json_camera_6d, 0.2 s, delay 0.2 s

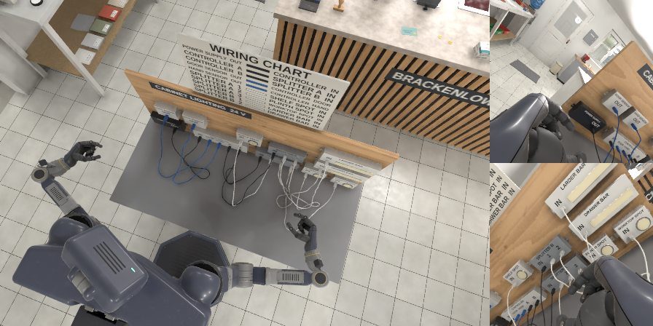R 196 233 1211, -76 -56 33, 64 -73 24, 19, tips 15 23 124, 15 70 125, 6 43 74, -10 41 66, -21 39 59. L -636 -50 1300, 99 3 15, 1 95 -31, 19, tips 15 -23 124, 15 -71 125, 6 -43 74, -10 -40 66, -21 -39 60. Base. Camera 1402, 0 -31 -95
{"right": {"position": [0.196, 0.233, 1.211], "rotation": [-0.110, -0.391, -0.914, 0.640, -0.732, 0.236], "gripper": 0.019, "thumb": [0.015, 0.023, 0.124], "index": [0.015, 0.070, 0.125], "middle": [0.006, 0.043, 0.074], "ring": [-0.010, 0.041, 0.066], "little": [-0.021, 0.039, 0.059]}, "left": {"position": [-0.636, -0.050, 1.300], "rotation": [0.150, -0.309, -0.939, 0.013, 0.950, -0.311], "gripper": 0.019, "thumb": [0.015, -0.023, 0.124], "index": [0.015, -0.071, 0.125], "middle": [0.006, -0.043, 0.074], "ring": [-0.010, -0.040, 0.066], "little": [-0.021, -0.039, 0.060]}, "base": [0.000, 0.000, 0.000]}

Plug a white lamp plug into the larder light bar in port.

{"done": true}
